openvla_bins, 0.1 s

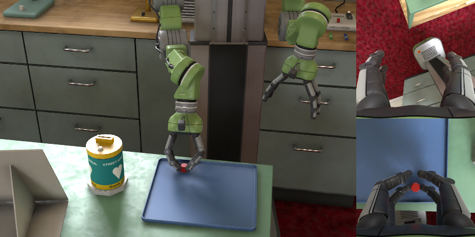R 15 130 1407, -5 99 12, -99 -6 11, 9, tips 18 -14 145, 18 11 144, -18 16 146, -18 -18 146. L 326 -42 1480, -13 87 48, -85 -34 40, 126, tips 18 74 147, 18 -74 147, -18 -74 147, -18 74 147. Base. Camera 867, -1 -86 -52

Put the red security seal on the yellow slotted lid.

128 127 127 128 128 128 0 128 130 127 128 125 126 128 125 126 128 131 126 128 128 128 128 128 128 255 128 128 128 128 128 128 128 128 128 128 128 128 128 128 128
